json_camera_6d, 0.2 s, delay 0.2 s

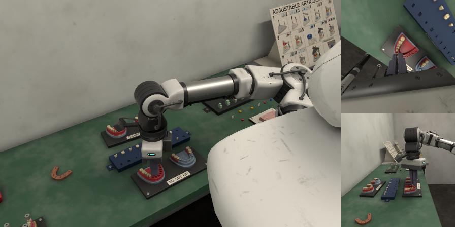R -42 147 865, 1 80 59, 3 -59 80, 4. Base. Camera 689, -1 -80 -60
{"arm": {"position": [-0.042, 0.147, 0.865], "rotation": [-1.000, -0.009, 0.025, 0.026, -0.595, 0.804], "gripper": 0.004}, "base": [0.000, 0.000, 0.000]}

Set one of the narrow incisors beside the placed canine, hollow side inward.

{"arm": {"position": [-0.040, 0.151, 0.865], "rotation": [-0.997, -0.040, 0.067, 0.078, -0.593, 0.801], "gripper": 0.000}, "base": [0.000, 0.000, 0.000]}
